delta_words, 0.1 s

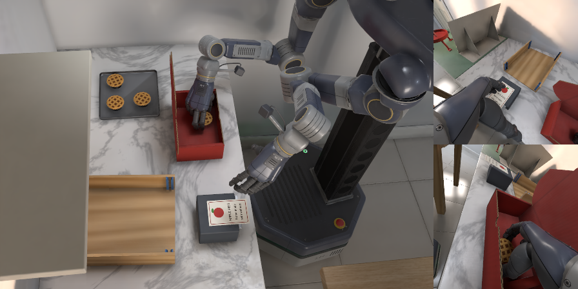R 38 1295 936, 6 100 -3, -35 0 -94, 63, tips 15 8 124, 24 86 125, 6 86 125, -10 40 66, -22 39 59. L 141 1105 646, -34 84 41, 47 -23 85, 96, tips 15 12 123, 21 -106 124, 4 -106 125, -13 -107 122, -28 -104 102. Base. Camera 1321, 5 84 54, 100 -6 0

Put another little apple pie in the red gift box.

R up 16t500500500i500500500m500500500r500500500l500500500 L right 0 tipaway 0
